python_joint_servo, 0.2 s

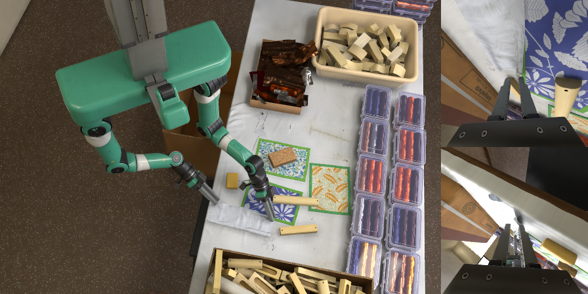R joints -81 -4 79 -63 -50 49, 220 127 34, 76 42 -50, -65 57 -50, 18. L joints 24 -7 96 17 -48 22, 378 308 36, 68 6 -73, -59 63 -50, 18. Torso joints 310. Base. Camera 905 -160 1845, -44 20 -88, 40 92 0
right.servo_j([-1.414, -0.077, 1.381, -1.100, -0.873, 0.862])
right.gripper.move(0.018)
left.servo_j([0.413, -0.122, 1.673, 0.294, -0.841, 0.383])
left.gripper.move(0.018)
torso.move(0.310)
base.move(0.000, 0.000, 0.000)

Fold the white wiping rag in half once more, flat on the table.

right.servo_j([-1.409, -0.168, 1.627, -1.027, -0.923, 0.781])
right.gripper.move(0.024)
left.servo_j([0.440, -0.167, 1.831, 0.299, -0.892, 0.329])
